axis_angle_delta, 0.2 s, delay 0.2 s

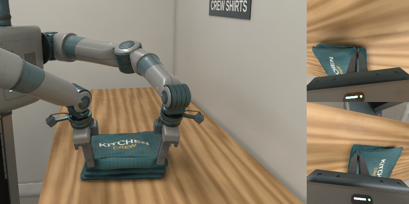R 479 -99 63, -9 37 -92, -46 80 37, 7. L 678 11 63, -29 26 -92, 47 -80 -37, 7. Base. Camera 1129 -1052 564, -40 88 -26, 91 41 0

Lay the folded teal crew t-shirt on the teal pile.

right position: 0.1 -0.2 0.0; rotation: -0.60 -0.49 0.63 0.8; gripper: 3.6
left position: 0.2 -0.2 0.0; rotation: -0.05 -1.00 0.01 0.9; gripper: 2.2
base: 0.0 0.0 0.0
